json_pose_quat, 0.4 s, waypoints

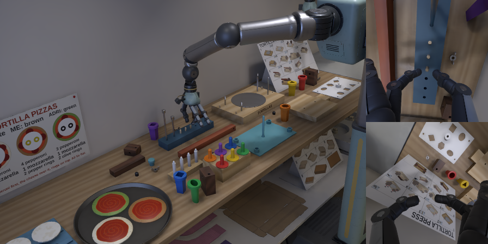R 474 -352 321, 0 0 -100, -64 77 0, 28, tips 0 -24 129, 23 102 129, 0 22 131, -23 103 129. L 511 549 76, -4 14 -99, 100 1 -4, 22, tips 0 21 145, 23 -103 129, 0 -19 147, -23 -103 129. Base. Camera -747 1620 949, 68 -56 -47, -66 -75 -8
{"right": {"position": [0.474, -0.352, 0.321], "rotation": [0.002, 0.342, -0.940, 0.000], "gripper": 0.028, "thumb": [0.000, -0.024, 0.129], "index": [0.023, 0.102, 0.129], "middle": [0.000, 0.022, 0.131], "ring": [-0.023, 0.103, 0.129]}, "left": {"position": [0.511, 0.549, 0.076], "rotation": [0.066, -0.702, -0.708, -0.035], "gripper": 0.022, "thumb": [0.000, 0.021, 0.145], "index": [0.023, -0.103, 0.129], "middle": [0.000, -0.019, 0.147], "ring": [-0.023, -0.103, 0.129]}, "base": [0.000, 0.000, 0.000]}

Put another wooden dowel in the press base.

{"right": {"gripper": 0.029, "thumb": [0.000, -0.025, 0.129], "index": [0.023, 0.103, 0.129], "ring": [-0.023, 0.102, 0.129]}, "left": {"position": [0.511, 0.549, 0.052], "rotation": [0.066, -0.705, -0.706, -0.035], "index": [0.023, -0.102, 0.129]}}
